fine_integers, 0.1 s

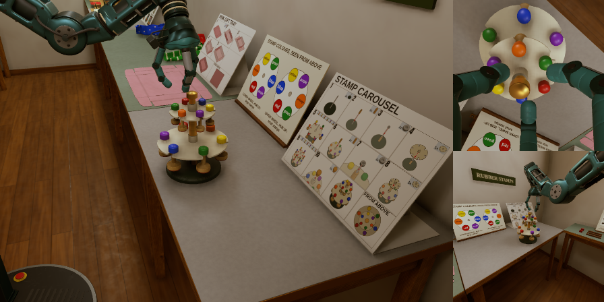R 604 18 1129, 0 1 -100, -44 90 1, 45, tips 0 -31 152, 26 15 152, -27 16 152. Base. Camera 684 -901 1451, 4 87 -49, 100 -3 2
60367,1753,112888,-7125,30579,175,4488,0,-3089,15193,2600,1501,15192,-2711,1565,15196,0,0,0

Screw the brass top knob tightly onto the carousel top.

57033,-505,113280,-9636,29893,177,4563,0,-3161,15273,2634,1517,15181,-2733,1605,15279,18,0,-2
